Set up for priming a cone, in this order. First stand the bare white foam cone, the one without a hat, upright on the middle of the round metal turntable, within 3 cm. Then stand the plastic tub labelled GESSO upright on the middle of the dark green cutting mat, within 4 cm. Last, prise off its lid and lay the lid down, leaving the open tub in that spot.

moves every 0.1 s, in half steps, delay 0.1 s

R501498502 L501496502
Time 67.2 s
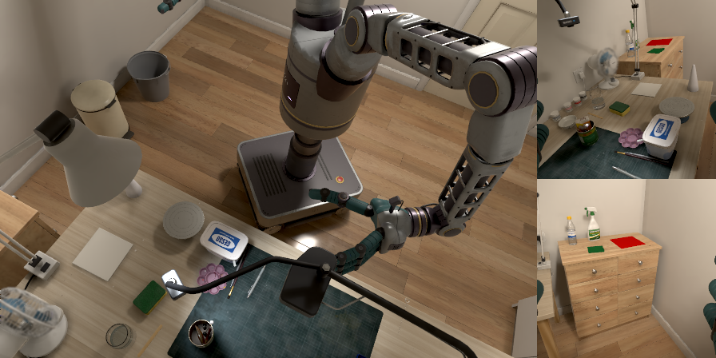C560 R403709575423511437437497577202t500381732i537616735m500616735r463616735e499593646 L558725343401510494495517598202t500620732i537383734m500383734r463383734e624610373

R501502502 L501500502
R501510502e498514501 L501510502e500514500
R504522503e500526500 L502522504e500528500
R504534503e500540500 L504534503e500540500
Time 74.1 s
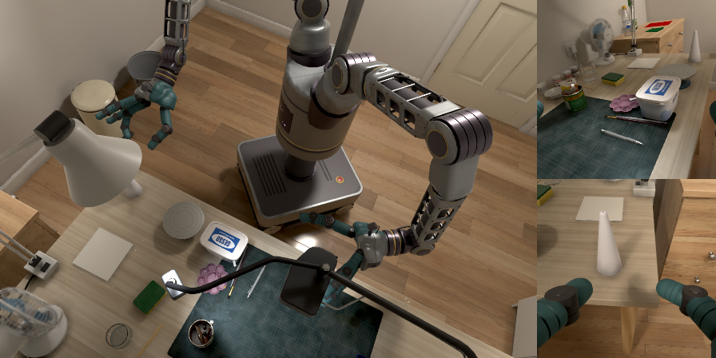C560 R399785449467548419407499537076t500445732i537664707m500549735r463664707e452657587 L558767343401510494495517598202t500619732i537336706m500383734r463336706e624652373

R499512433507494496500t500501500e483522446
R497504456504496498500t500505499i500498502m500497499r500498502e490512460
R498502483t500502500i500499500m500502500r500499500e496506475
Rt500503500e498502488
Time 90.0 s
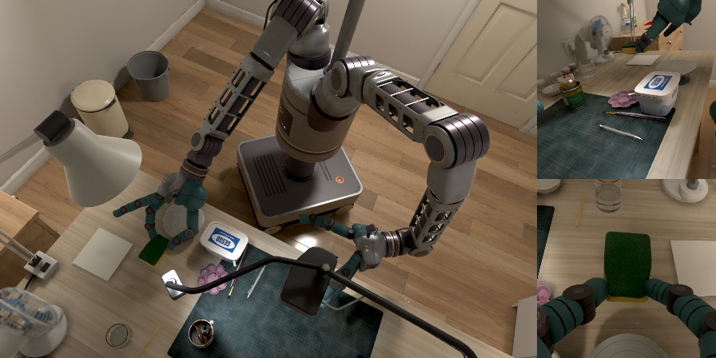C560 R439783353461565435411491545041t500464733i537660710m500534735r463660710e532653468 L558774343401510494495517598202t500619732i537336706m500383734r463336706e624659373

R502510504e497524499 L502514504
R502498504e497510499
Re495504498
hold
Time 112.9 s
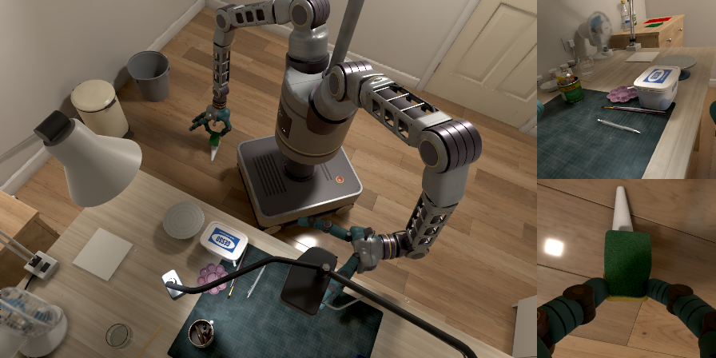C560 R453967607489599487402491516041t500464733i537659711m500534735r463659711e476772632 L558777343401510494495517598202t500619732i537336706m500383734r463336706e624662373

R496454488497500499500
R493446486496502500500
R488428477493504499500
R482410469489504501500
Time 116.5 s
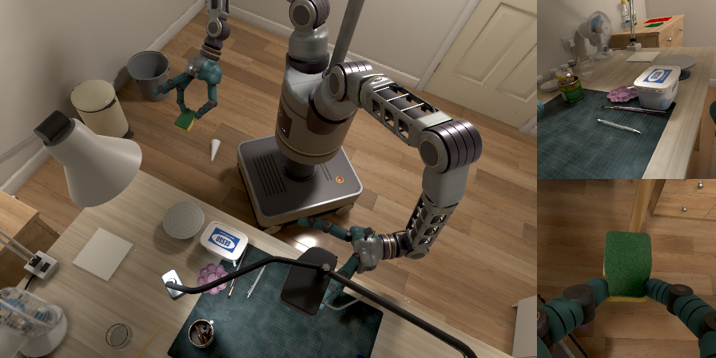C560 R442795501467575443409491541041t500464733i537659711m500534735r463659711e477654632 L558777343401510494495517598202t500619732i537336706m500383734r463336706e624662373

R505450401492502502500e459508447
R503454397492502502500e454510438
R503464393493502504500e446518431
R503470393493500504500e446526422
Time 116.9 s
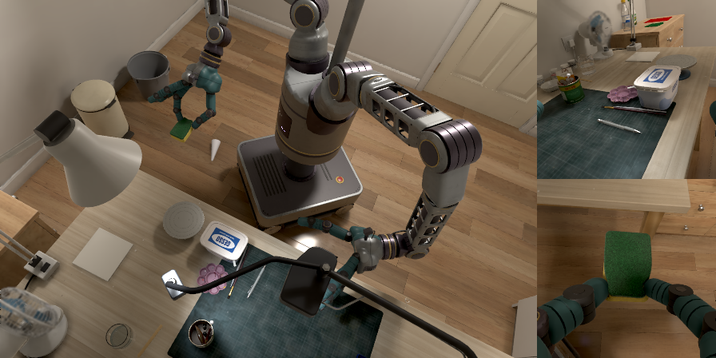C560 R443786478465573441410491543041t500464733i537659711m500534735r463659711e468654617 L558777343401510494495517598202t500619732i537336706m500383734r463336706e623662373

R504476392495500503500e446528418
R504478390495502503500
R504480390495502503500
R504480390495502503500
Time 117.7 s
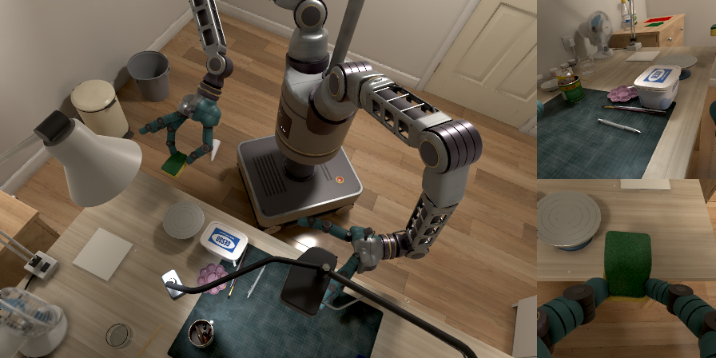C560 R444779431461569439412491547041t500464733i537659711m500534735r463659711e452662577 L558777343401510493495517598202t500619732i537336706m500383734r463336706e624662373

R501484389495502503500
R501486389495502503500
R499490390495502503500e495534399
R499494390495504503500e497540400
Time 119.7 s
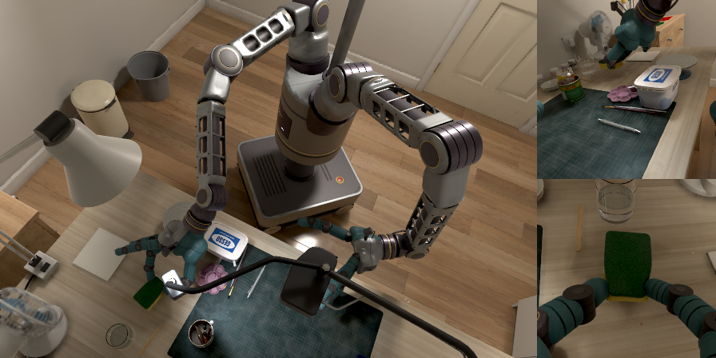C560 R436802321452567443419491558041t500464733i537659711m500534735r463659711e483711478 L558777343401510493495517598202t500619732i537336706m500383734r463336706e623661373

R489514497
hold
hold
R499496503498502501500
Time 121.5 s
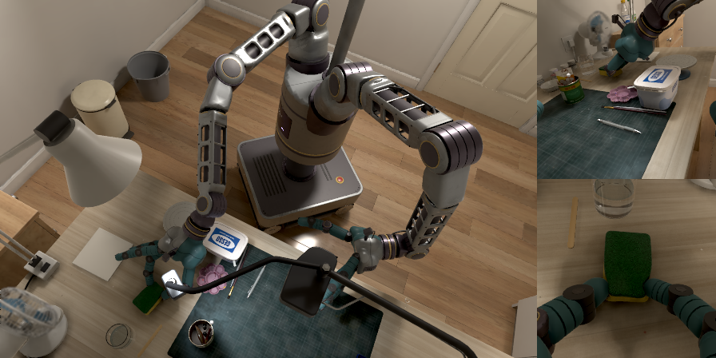C560 R435810321451565442419491559041t500464733i537659711m500534735r463659711e484716477 L558777343401510494495517598202t500619732i537336706m500383734r463336706e624661373

R502506504
R502502504
hold
hold
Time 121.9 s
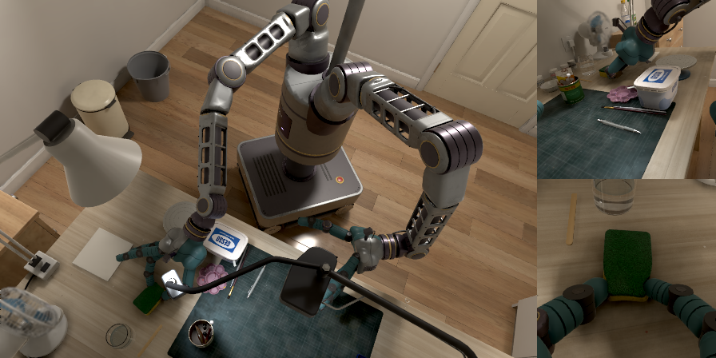C560 R435811321451565442420491559042t500464733i537659711m500534735r463659711e484717477 L558777343401510494495517598202t500619732i537336706m500383734r463336706e624661373

hold
Rt500501499i500501499m500498499r500501500
Rt500493500i500502498m500506500r500502498
Rt500485499i500504497m500514499r500504497
Rt500484499i500504497m500515499
Rt500486499m500513499
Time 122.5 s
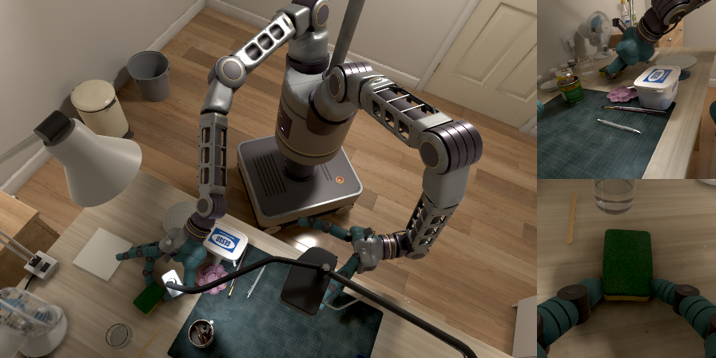C560 R435811321451565442420491559066t500452732i537664707m500546735r463664707e484717476 L558777343401510494495517598202t500619732i537336706m500383734r463336706e624661373

Rt500489500m500506500
hold
Rt500495500m500499500
Rt500497500
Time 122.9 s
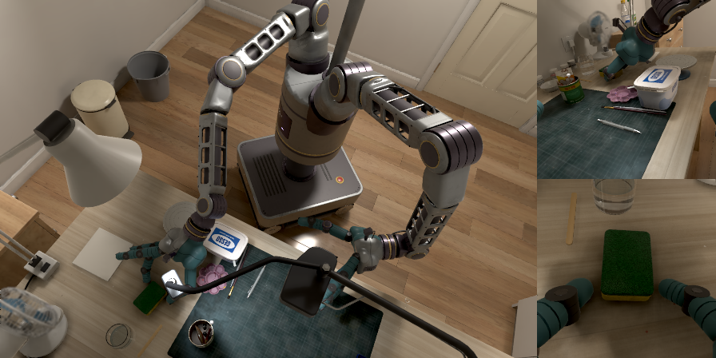C560 R435811321451565442420491559082t500442732i537664707m500552735r463664707e484717477 L558777343401510494495517598202t500619732i537336706m500383734r463336706e624661373

Rt500499500
R502484504
R505462506t500501500
R506436511t500503500
R506422515
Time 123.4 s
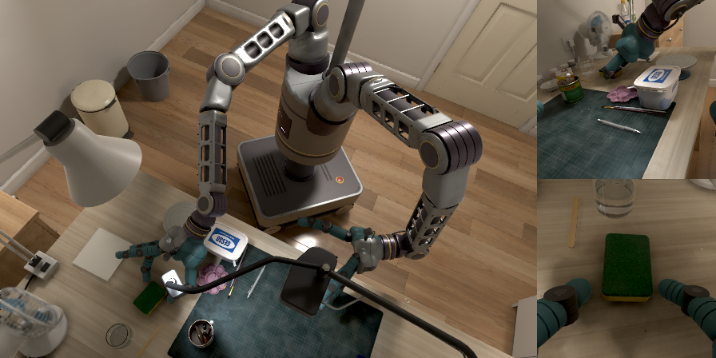C560 R436805321450565442420491559081t500443732i537664707m500552735r463664707e482712478 L558777343401510494495517598202t500619732i537336706m500383734r463336706e624661373

R505424531502498499500t500503500
R507434557502496499500
R509446581e440442572
R508458602501496497500e433448584
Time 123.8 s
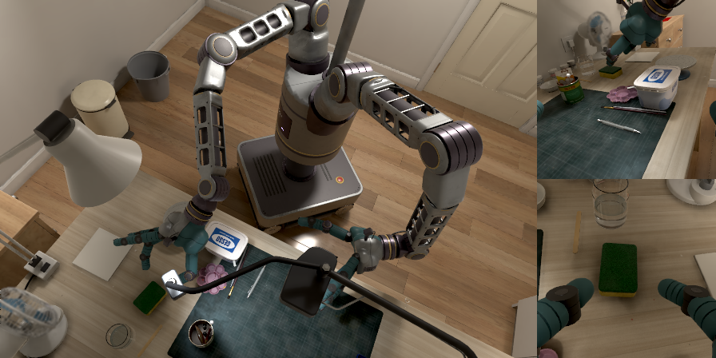C560 R437792332451564441419491557078t500445732i537664707m500552735r463664707e473698489 L558777343401509494496517599202t500619732i537336706m500383734r463336706e624662373

R510466610503494496500e437448591
R509468613503492496500e444448592
R511470612504494498500e453450592
R509470613504494498500e461450590
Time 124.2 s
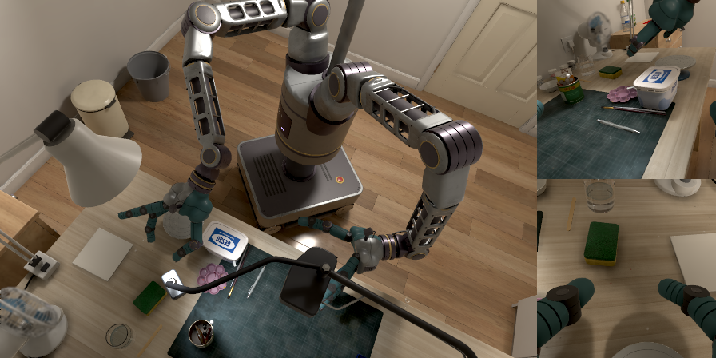C560 R440785355454564438416491553078t500445732i537664707m500552735r463664707e460687510 L559777343401509494496517599202t500619732i537336706m500383734r463336706e624662373

R511470612504494498500e467452592
R509470613503494496500e472454593
R509472613e477452595
R508474615505496497500e484454594
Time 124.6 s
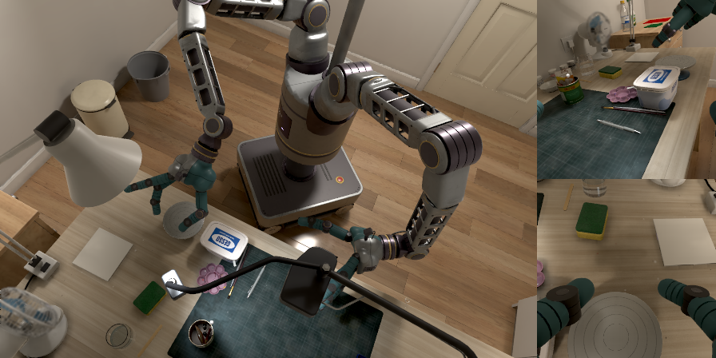C560 R442779378457564436414492550078t500445732i537664707m500552735r463664707e453677532 L558777343401509494496517599202t500619732i537336706m500383734r463336706e624662373

R508478615505494497500e488458594
R504484615505494497500e492460597
R502488616504496498500e496462597
R502494616505496497500e502466594
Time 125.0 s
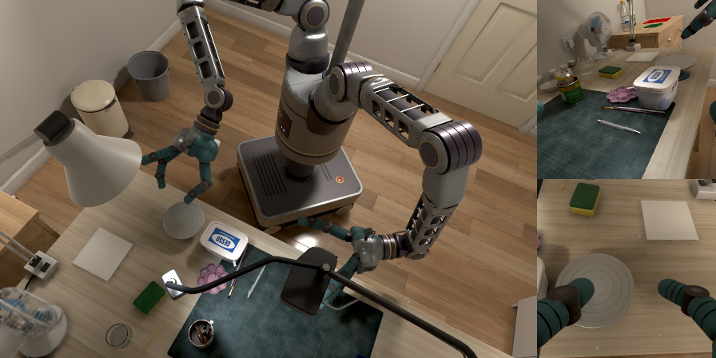C560 R444776402460565436412491546078t500445732i537664707m500552735r463664707e450669554 L558777343401509494496517599202t500619732i537336706m500383734r463336706e624662373

R502500616505496497500
R499504615505496497500
R497510616505496497500
R495512615507496496500e519474592
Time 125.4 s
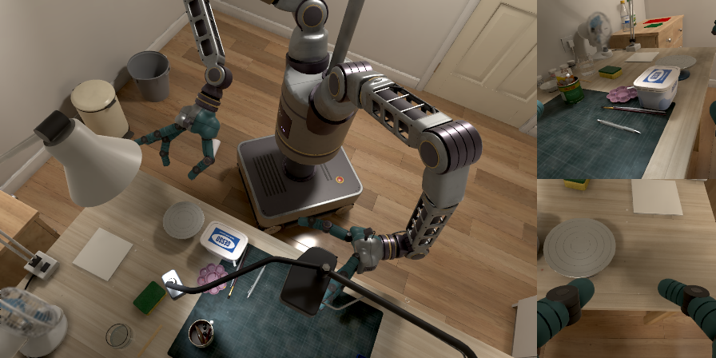C560 R444777426462567436410491543078t500445732i537664707m500552735r463664707e452663575 L559777343401509494496517599202t500619732i537336706m500383734r463336706e624662373

R495514615
R495514615505498497500
R497514616505496497500
R496514617507496496500e539470588
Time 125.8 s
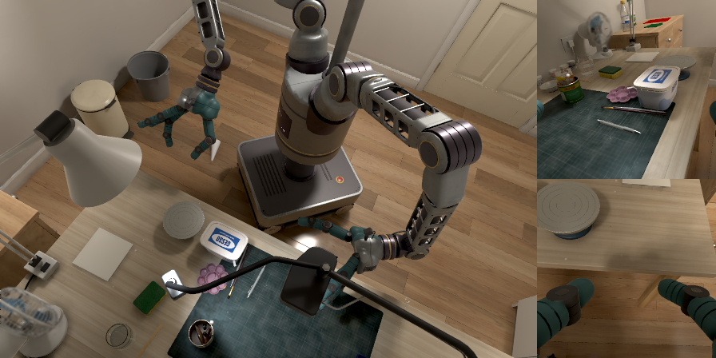C560 R443781450465569437409490540078t500445732i537664707m500552735r463664707e458658596 L558777343401509494496517598202t500619732i537336706m500383734r463336706e624662373

R495514615507498496500
R495514615505498497500
R497516615505496497500
R497518616505496497500
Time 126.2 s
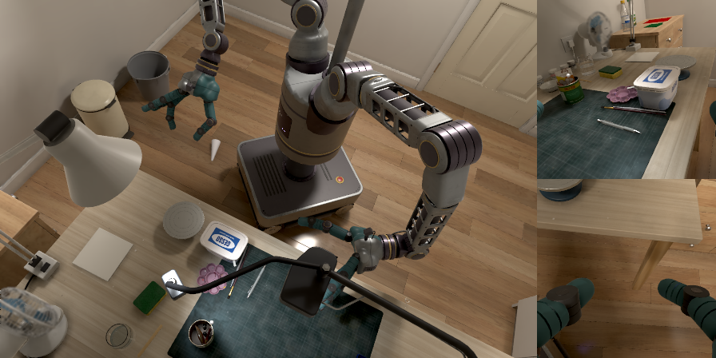C560 R442784474468572438408491537078t500445732i537664707m500552735r463664707e468653615 L558777343401509494496517599202t500619732i537336706m500383734r463336706e624662372

R497522615507498496500e554476564
R497530612507498496500
R497538607507498496500
R498544605509498495500
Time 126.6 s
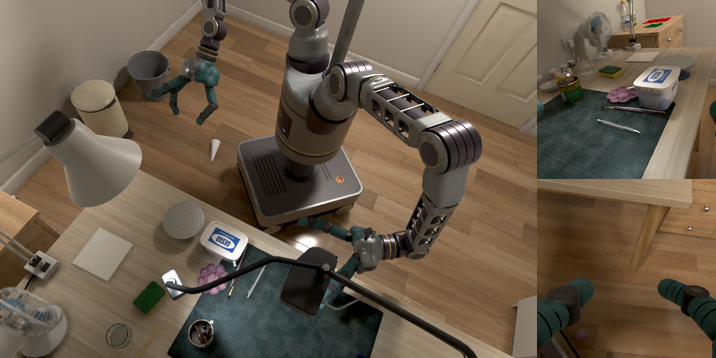C560 R442791497471575441407491535078t500445732i537664707m500552735r463664707e479650630 L559777343401509494496517598202t500619732i537336706m500383734r463336706e624662372

R501552601510498497500
R502560594510498497500
R501568589512498496500
R503574584512498496500
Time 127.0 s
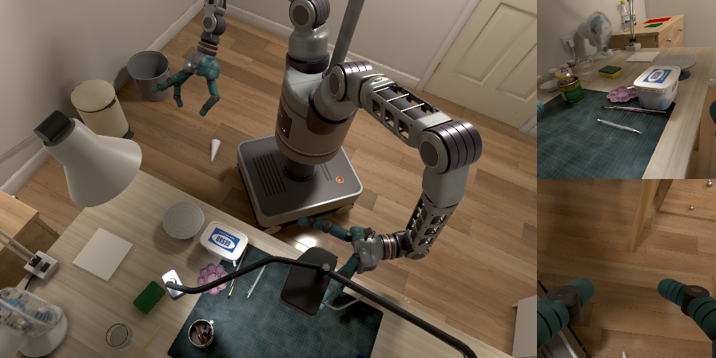C560 R442804517474579444406491531078t500445732i537664707m500552735r463664707e483653638 L558777343401510494496517598202t500619732i537336706m500383734r463336706e624662372

R505580579513498495500
R506586571513498495500
R505588565514498497500
R507590562514498497500
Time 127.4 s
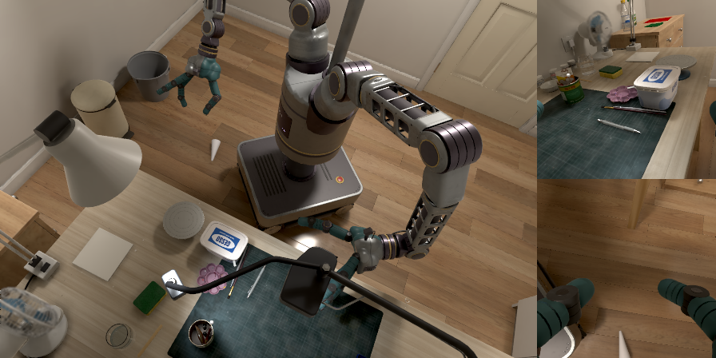C560 R443823532477583450405491528078t500445732i537664707m500552735r463664707e480662642 L558777343401510494495517598202t500619732i537336706m500383734r463336706e624662373

R507590562516498496500e467546493
R507592562516498496500e466548491
R507592562514498497500e465548489
R506590560514498497500e467550488
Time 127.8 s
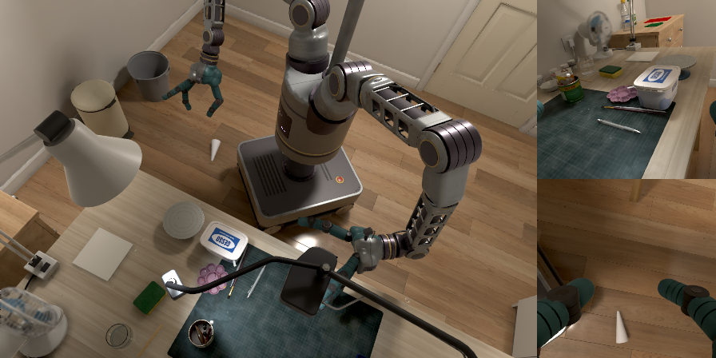C560 R444843545480588456404490525078t500445732i537664707m500552735r463664707e475674643 L558777343401510494495517598202t500619732i537336706m500383734r463336706e624662373

R506590560514498497500e468554487
R506592560514500497500
R506590560514500497500
R506590560514498497500
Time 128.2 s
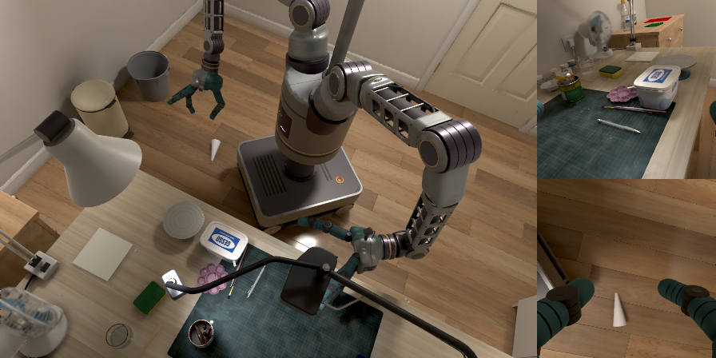C560 R445863558482591463403490523078t500445732i537664707m500552735r463664707e470687643 L558777343401510494495517598202t500619732i537336706m500383734r463336706e624662373

R506592560514498497500
R506592560514498497500
R505592558514498497500
R505592556514498497500
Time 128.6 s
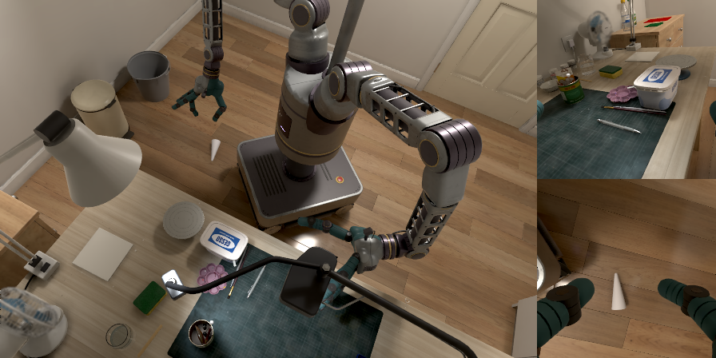C560 R446884570486594471402491519078t500445732i537664707m500552735r463664707e466700641 L558777343401510494495517598202t500619732i537336706m500383734r463336706e623662373

R507594553515498499500
R507596548515500499500e479578477
R507598544515500499500
R507602539515500499500
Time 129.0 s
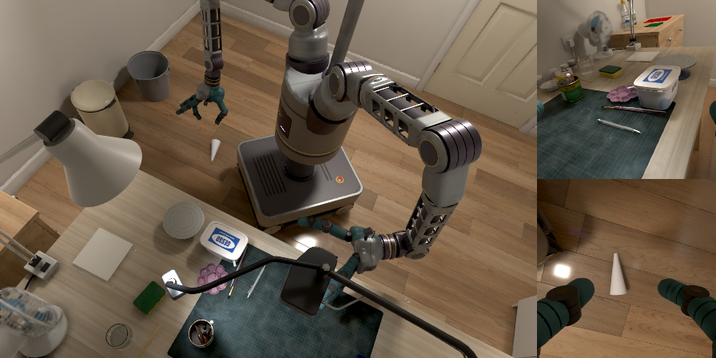C560 R448906581488597479402492517078t500445732i537664707m500552735r463664707e462717638 L558777343401510494495517598202t500619732i537336706m500383734r463336706e623662373

R508602532515498499500
R508604528515500499500
R508604525513500500500
R508606520513500500500
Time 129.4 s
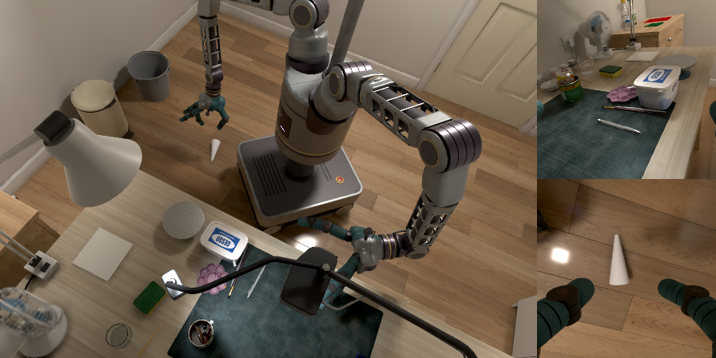C560 R449929588490599487402492516078t500445732i537664707m500552735r463664707e458736629 L558777343401510494495517598202t500619732i537336706m500383734r463336706e623662373

R508606516514500502500
R506606512516500501500
R509606513516500501500e501600425
R506606512514500502500
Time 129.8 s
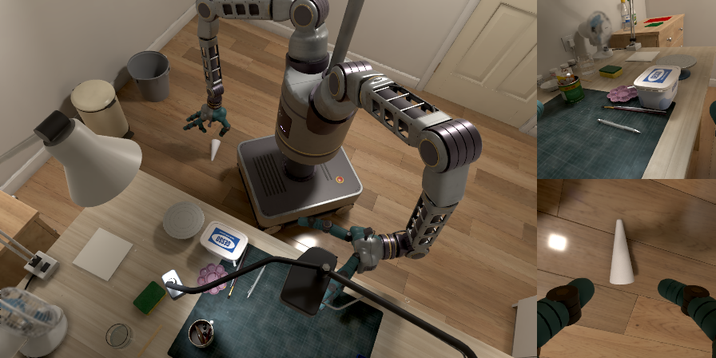C560 R450953591492600496401492515078t500445732i537664707m500552735r463664707e458757615 L558777343401510494495517598202t500619732i537336706m500383734r463336706e623662373

R508604511514500502500
R507596510514500502500
R506578508512500501500
R504554507508500503500
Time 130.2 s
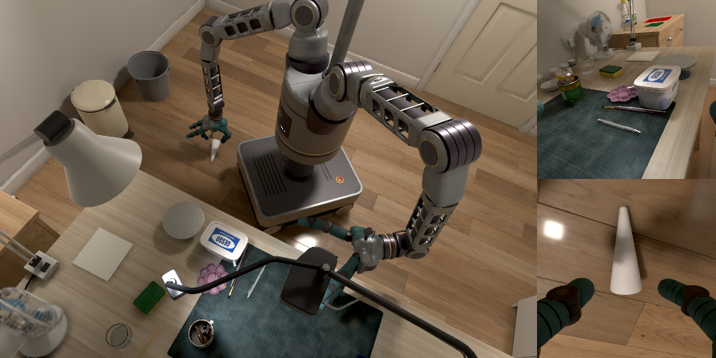C560 R452974594493600504401493514078t500445732i537664707m500552735r463664707e462776599 L558777343401510494495517598202t500619732i537336706m500383734r463336706e623662373

R502528504506500503500
R501508502
hold
hold
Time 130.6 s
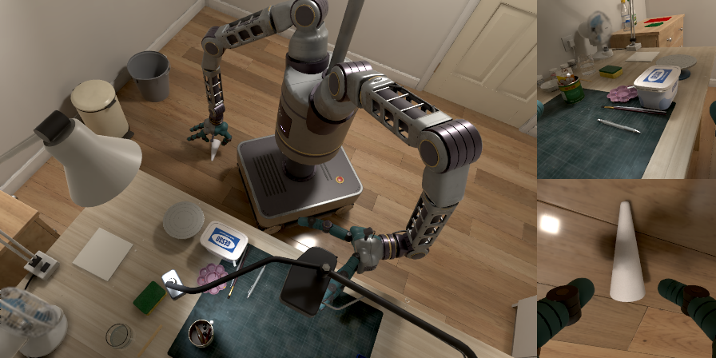C560 R452977595492599506401491514078t500445732i537664707m500552735r463664707e463780595 L559777343401510494495517598202t500619732i537336706m500383734r463336706e624662373

hold
hold
R502500499
R502502499
hold
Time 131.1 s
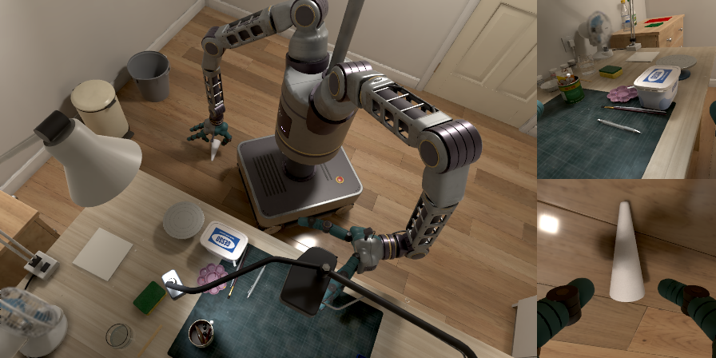C560 R452978594492599506401491514078t500445732i537664707m500552735r463664707e464780595 L558777343401510494495517598202t500619732i537336706m500383734r463336706e624662373

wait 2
R500498500
Re504502507
Re507504519
Re511504526
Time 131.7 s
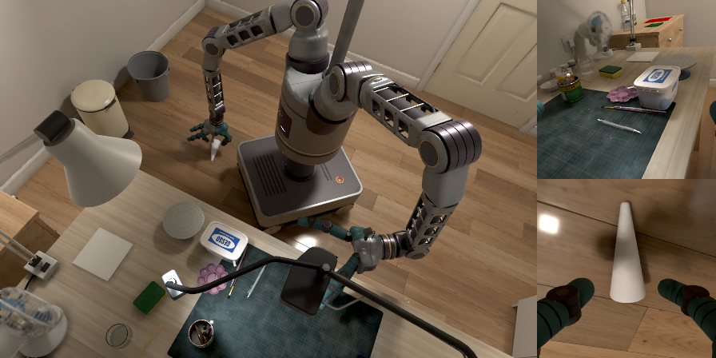C560 R452978594492599506401491514078t500445732i537664707m500552735r463664707e464781597 L558777343401510494495517598202t500619732i537336706m500383734r463336706e624662373

Re514504531
Re516506535
Re518508538
Re521508541
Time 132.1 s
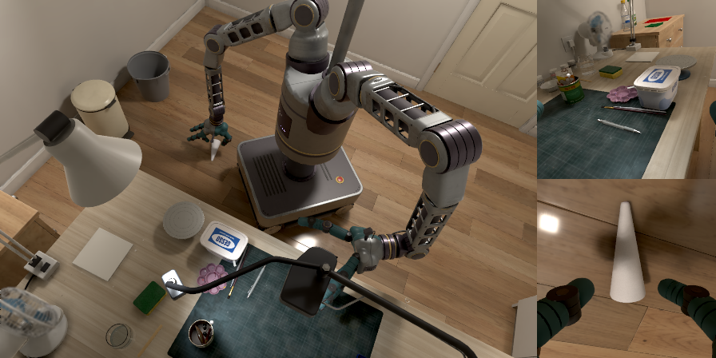C560 R452978594492599507401491514078t500445732i537664707m500552735r463664707e467781603 L559777343401510494495517598202t500619732i537336706m500383734r463336706e624662373

R502498499e524510542
Re528512544
Re531516547
R500500500e537518549
